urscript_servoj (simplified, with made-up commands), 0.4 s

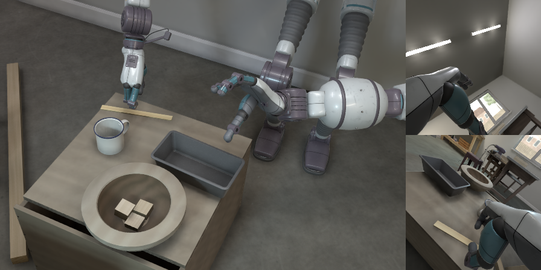R joints -23 60 13 114 30 -19 26, 370 -513 405, -1 0 -100, 99 14 -1, 24, tips 24 28 133, 25 89 135, 8 54 93. L joints 51 23 -65 107 -117 -41 113, 610 -168 674, 90 -42 -9, 2 26 -97, 119, tips 21 14 152, 30 -130 154, 6 -130 154. Torso joints 241. Camera 1464 14 1483, -68 -18 -71, -31 95 5
right: servoj([-0.3977, 1.0533, 0.2341, 1.9945, 0.5314, -0.3294, 0.4549])
right: rq_move(204)
right: set_thumb([0.024, 0.028, 0.133])
right: set_index([0.025, 0.089, 0.135])
right: set_middle([0.008, 0.054, 0.093])
left: servoj([0.8975, 0.4058, -1.1304, 1.8665, -2.0342, -0.7198, 1.9746])
left: rq_move(0)
left: set_thumb([0.021, 0.014, 0.152])
left: set_index([0.030, -0.130, 0.154])
left: set_middle([0.006, -0.130, 0.154])
set_torso([0.241])

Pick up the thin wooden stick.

right: servoj([-0.3318, 1.0504, 0.1650, 1.9446, 0.5256, -0.3094, 0.4469])
right: rq_move(205)
right: set_thumb([0.024, 0.028, 0.132])
right: set_middle([0.008, 0.054, 0.092])
left: set_thumb([0.021, 0.013, 0.152])
